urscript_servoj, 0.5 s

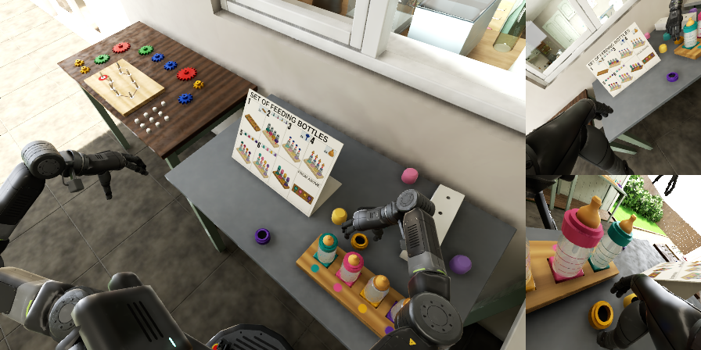R joints 80 32 -86 47 121 -82 -95, 560 -219 53, 0 0 -100, -25 97 0, 72, tips 15 3 124, 23 90 126, 6 90 126, -10 40 66, -21 39 60. L joints 101 103 -71 118 103 -77 -2, 330 433 293, 0 -1 -100, -94 34 0, 96, tips 15 12 123, 21 -106 124, 4 -106 125, -13 -107 122, -28 -104 102. Torso joints 279. Base. Camera 97 -199 974, 49 33 -81, 45 -89 -10
servoj([1.3943, 0.5513, -1.4930, 0.8194, 2.1136, -1.4296, -1.6562]) # right
rq_move(65) # right
set_thumb([0.015, 0.003, 0.124]) # right
set_index([0.023, 0.090, 0.126]) # right
set_middle([0.006, 0.090, 0.126]) # right
set_ring([-0.010, 0.040, 0.066]) # right
set_little([-0.021, 0.039, 0.060]) # right
servoj([1.7629, 1.8004, -1.2465, 2.0670, 1.8017, -1.3404, -0.0363]) # left
rq_move(0) # left
set_thumb([0.015, 0.012, 0.123]) # left
set_index([0.021, -0.106, 0.124]) # left
set_middle([0.004, -0.106, 0.125]) # left
set_ring([-0.013, -0.107, 0.122]) # left
set_little([-0.028, -0.104, 0.102]) # left
set_torso([0.279])
set_base([0.000, 0.000, 0.0000])

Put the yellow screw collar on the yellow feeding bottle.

servoj([1.3369, 0.5113, -1.4800, 0.7382, 2.0965, -1.4096, -1.7199]) # right
rq_move(106) # right
set_thumb([0.015, 0.011, 0.124]) # right
set_index([0.023, 0.083, 0.126]) # right
set_middle([0.006, 0.080, 0.126]) # right
set_little([-0.021, 0.039, 0.059]) # right
set_base([0.000, 0.000, 0.0001])
